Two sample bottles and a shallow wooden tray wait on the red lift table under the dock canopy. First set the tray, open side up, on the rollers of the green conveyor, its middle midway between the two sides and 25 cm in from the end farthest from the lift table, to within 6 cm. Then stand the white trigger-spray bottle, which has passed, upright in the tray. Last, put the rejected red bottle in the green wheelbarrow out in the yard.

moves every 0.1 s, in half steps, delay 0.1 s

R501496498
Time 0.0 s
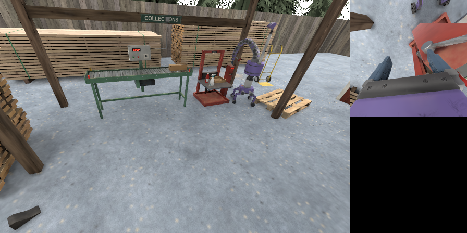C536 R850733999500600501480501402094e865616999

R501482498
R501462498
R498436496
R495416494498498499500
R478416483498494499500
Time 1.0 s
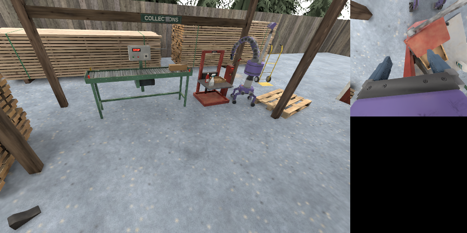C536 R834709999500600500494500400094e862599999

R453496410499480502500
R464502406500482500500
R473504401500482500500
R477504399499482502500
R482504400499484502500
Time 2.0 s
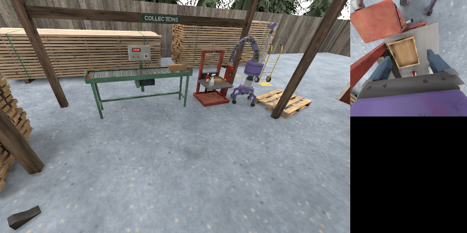C536 R818712999500600500528500404094e847598999

R496500469500494500500
hold
R502498501
hold
hold
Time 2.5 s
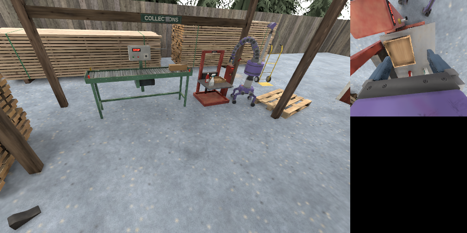C536 R817713999500600500531500405094e846599999

hold
R503496502
R503494502
R503494502
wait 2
B500501501
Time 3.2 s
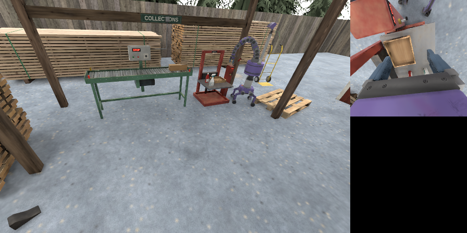C536 R817712999500600500531500405094e847599999

B500507509
B500519523
B500532538
B500543550
B499551560
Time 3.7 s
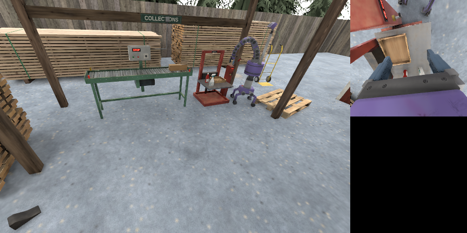C536 R815712999500600499537499407094e844599999

B498556568
B498558571
B498557571
B498553567
B499547558
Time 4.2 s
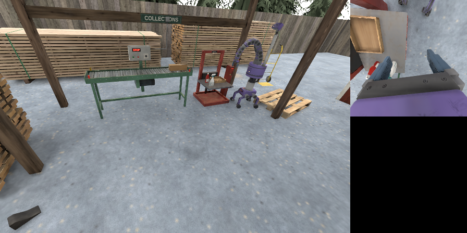C536 R813712999500600501559500419094e844599999

B499539548
B499528535
B500516521
B501506506
B502503495
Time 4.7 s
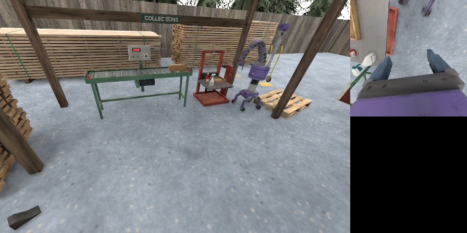C536 R821712966500600501572501430094e851599972

B504506487
B508512481
B511517474
B514521467
B516524461
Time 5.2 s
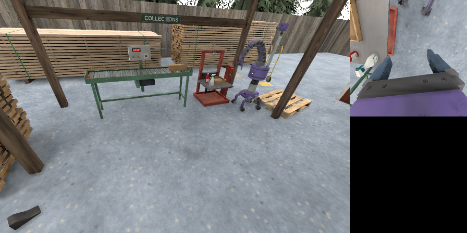C536 R816712969500600500568500426094e848599971

B519527455
B522529449
B524531443
B527534437
B529537434
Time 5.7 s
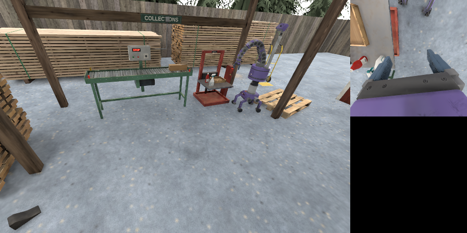C536 R805712974500600500553500415094e836599971

B531540430
B532542426
B534544422
B535545420
B535546419
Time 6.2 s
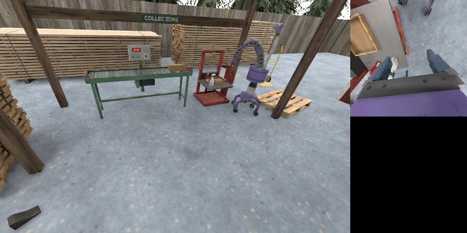C536 R790712987500600500528500404094e819599976

B536547417
B537547416
B537547417
B537547417
B535545419
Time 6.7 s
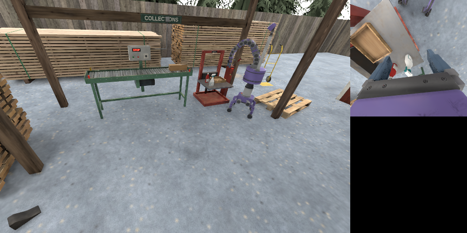C536 R778712999500600500497500400094e802599986

B534544421
B534544422
B533543425
B531541429
B529538433
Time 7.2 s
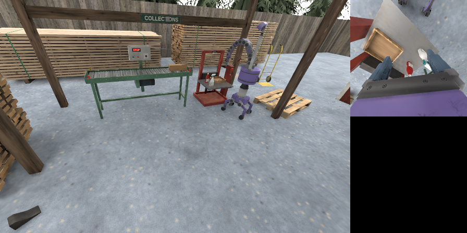C536 R772712999500600500467500406094e790599999

B527536437
B525533442
B523530447
B520526454
B517523459
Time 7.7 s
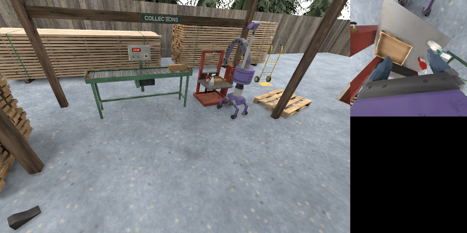C536 R772712999500600500448500415094e784599999

B514520465
B511516473
B508512480
B505508486
hold
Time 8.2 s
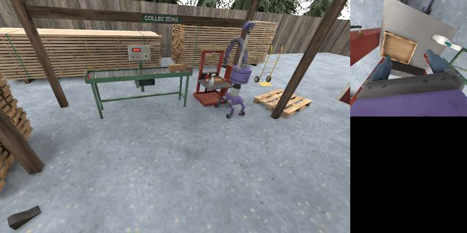C536 R774712999500600500437500423094e782599999

hold
hold
hold
hold
hold
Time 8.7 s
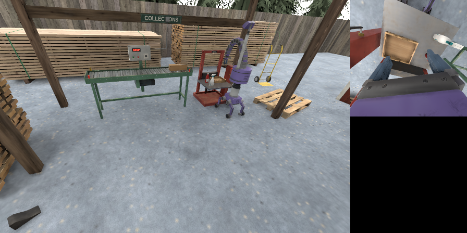C536 R775712999500600500435500424094e782599999

R501504498e499508502
R501518498e499524502
R501534498e499538502
R503542500e499546504
R503542500e499544504
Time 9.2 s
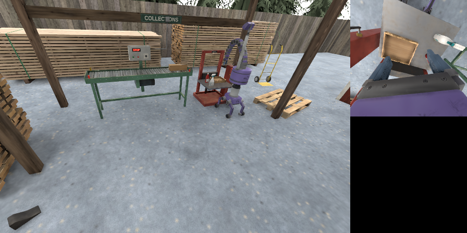C536 R775717999500600500435500424094e781603999

R501534498e500540503
R501518498e501526498
hold
hold
hold
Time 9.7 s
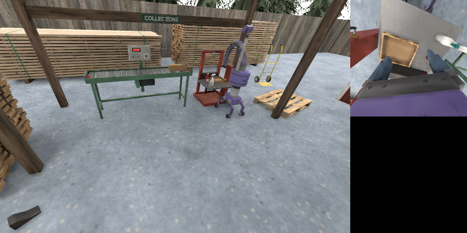C536 R775725999500600500435500424094e781611999

hold
hold
R503520502500492500500
R502544507500484500500
R503566510500476500500
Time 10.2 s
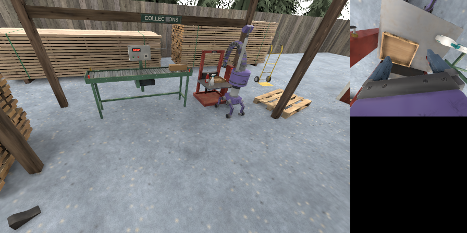C536 R775726999501600500437500422094e781613999

R506580512502468501500
R503588515502466501500
R503592515502464501500
R503594515502464501500
R506592515502464501500
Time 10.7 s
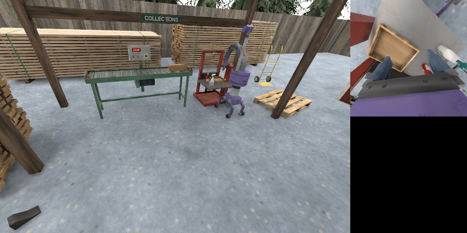C536 R775749999501600500462500407094e781631999

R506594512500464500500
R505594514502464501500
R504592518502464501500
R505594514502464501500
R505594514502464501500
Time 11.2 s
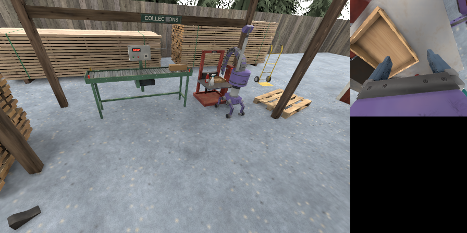C536 R776775999501600499495499400094e782655999

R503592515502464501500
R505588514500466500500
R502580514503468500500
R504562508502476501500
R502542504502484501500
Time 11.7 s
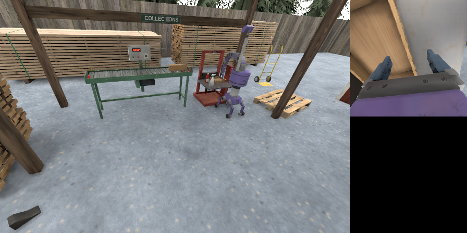C536 R777801999501600499527499404094e782680999

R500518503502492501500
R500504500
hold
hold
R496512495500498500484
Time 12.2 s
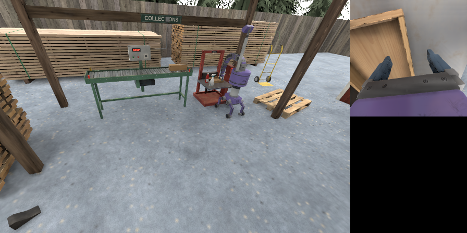C536 R777807999500600500535500406094e782687999

R491528493500498500464
R487540490
R485542491500500500464
R485532493
R489524494502498501500
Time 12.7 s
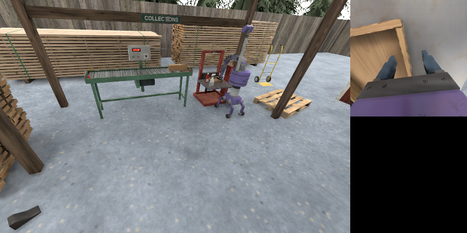C536 R774815999500600499535499406064e779695999

R495512494
R500502497
hold
R503498500500500500460
R501498498500500500460
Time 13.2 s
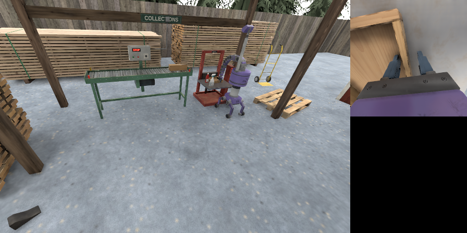C536 R772819999500600500536500407046e778698999

R501496498500500500460
R500496500500500500464
hold
hold
hold
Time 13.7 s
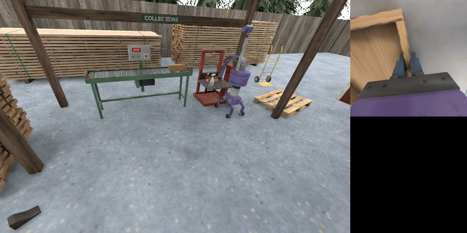C536 R772819999500600500536500407017e778698999

hold
R501474498503498500500
R501446498504498501500
R498414499508498503500
R499390502
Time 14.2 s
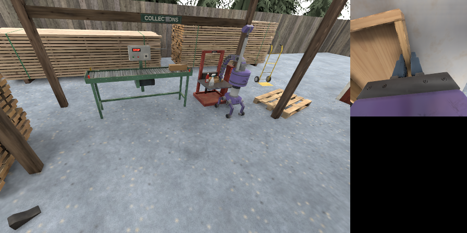C536 R773814999501600500536499407017e777693999

R500380497508500506500
R504380495
R505382491
R502384491503502502500
R501384493505502504500
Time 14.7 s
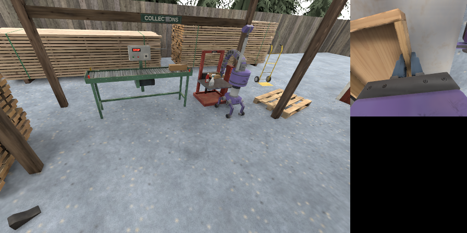C536 R774784999500600503536502407017e780664999

R500382490
R496382489506500505500
R490384487
R483386479505502504500
R473388476
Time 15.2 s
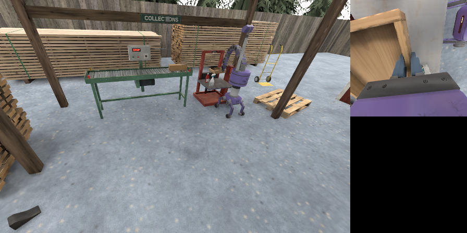C536 R773755999500600504536504407017e782635999

R464392472
R457396464e479418436
R451402459
R445410457
R439410455
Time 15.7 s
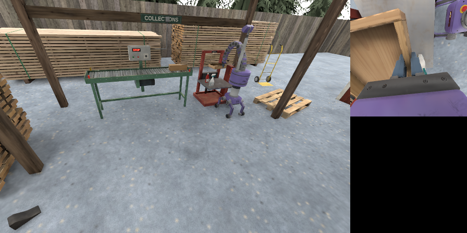C536 R764728999500600504535504406017e776612999

R437414454
R436414452505502506500
R436416452
R437416451
R436414452
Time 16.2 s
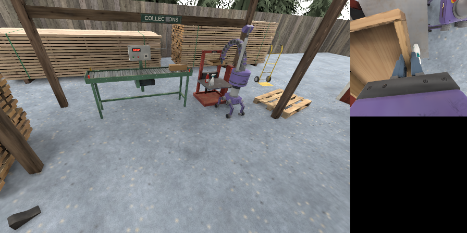C536 R747706999500600505534504406017e768597999

R439418455
R442422460
R456438466
R467454477
R483472489
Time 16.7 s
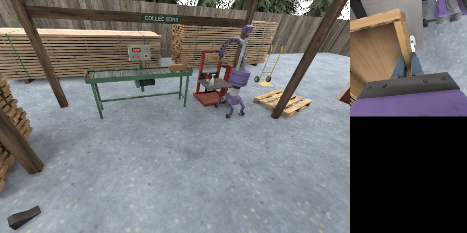C536 R732688999500600505534504406017e763587986

hold
hold
hold
R500492500
B500502500
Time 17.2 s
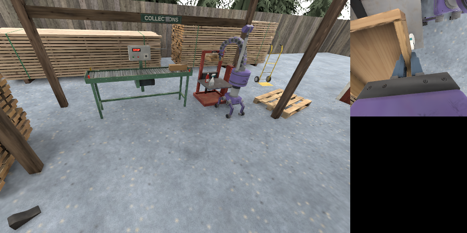C536 R730685999500600504534504406017e762586984

B499505500
B497509500
B496513500
B495517500
B494520500
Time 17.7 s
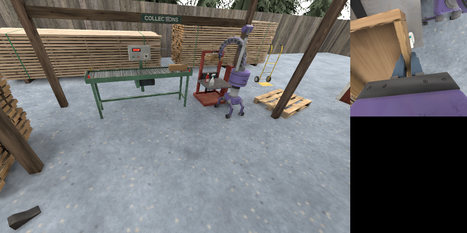C536 R727685999499600504534504406017e759586982

B493524500
R498494499506500505500 B493527501
B492531501
R497492498506500505500 B490534500
B489537500
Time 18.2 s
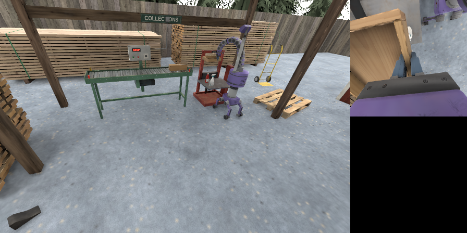C536 R714685999499600505534505406017e747586973

R498494499506500505500 B489540500
B488543501
B487546501
B486550500
R497492498506500505500 B485553500
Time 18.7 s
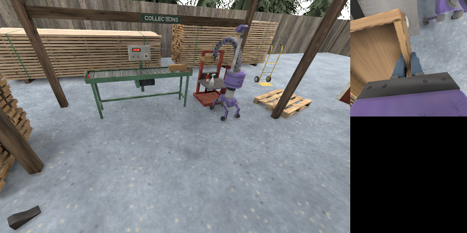C536 R694685996499600506534506406017e728586959

B484555501
B484557501
B484559501
B483561500
B482563500
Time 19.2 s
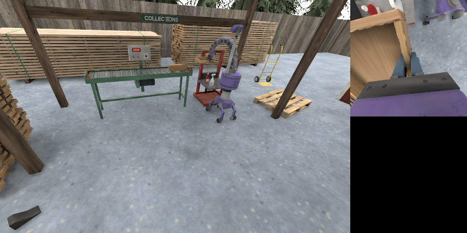C536 R667685977498600507534507406017e702586940

B481565501
B481567501
B481568501
B481569501
B480570501
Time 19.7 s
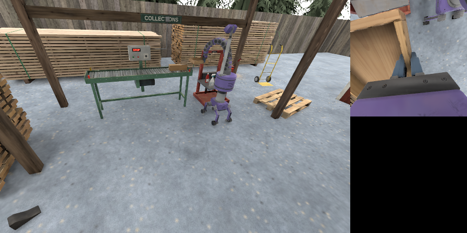C536 R636685954498600507534507406017e672586918

B480572500
B480572500
B480572501
B480571501
B479572501
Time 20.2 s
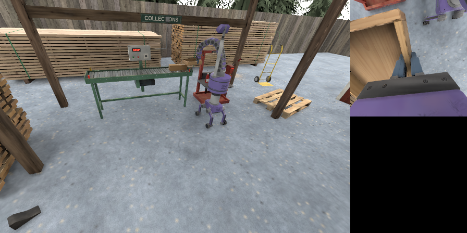C536 R603685930498600507535507406017e639586894

B479573501
B480572501
B480572501
B480570501
B480570500
